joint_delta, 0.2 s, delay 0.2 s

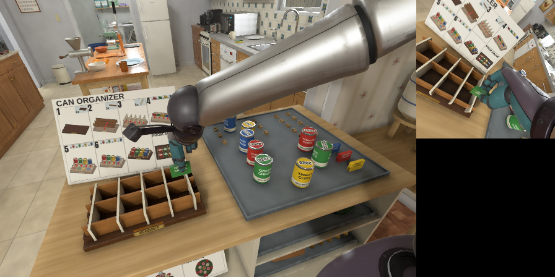R joints -32 20 22 99 -49 47 80, 448 346 167, -1 2 -100, 100 2 -1, 7, tips 15 35 124, 24 57 126, 7 57 125, -10 42 56, -22 42 51. Torso joints 672. Base. Camera 32 382 528, 79 -22 -57, -30 -95 -5

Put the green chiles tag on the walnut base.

R367652515309451613579493t501509497i499495499m499496498r500500501l501499501 B500500500
